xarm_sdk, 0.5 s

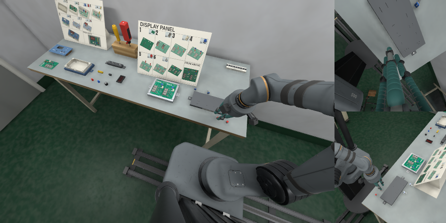R 364 22 57, 17 11 -98, 97 15 18, 26. Base. Camera 1 190 635, 44 16 -88, 33 -94 0
arm.set_servo_cartesian([363.7, 22.4, 56.7, 169.3, -4.4, 99.8])
arm.set_gripper_position(172)
base.move(0.0, 0.0, 0.0)

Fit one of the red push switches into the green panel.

arm.set_servo_cartesian([368.4, 29.5, 53.6, 179.8, 0.3, 118.2])
